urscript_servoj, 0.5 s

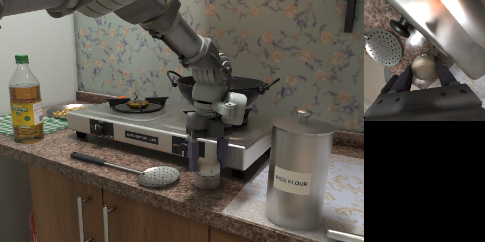R joints -12 72 -20 54 23 57 121, 684 39 895, 1 1 -100, 78 -62 0, 61. Torso joints 206. Camera 16 -292 1201, 83 50 -26, 52 -85 2
servoj([-0.2077, 1.2515, -0.3467, 0.9492, 0.4027, 0.9919, 2.1118])
rq_move(88)
set_torso([0.206])

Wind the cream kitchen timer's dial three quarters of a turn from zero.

servoj([-0.2089, 1.2408, -0.3487, 0.9531, 0.4001, 1.0052, 2.1124])
rq_move(59)
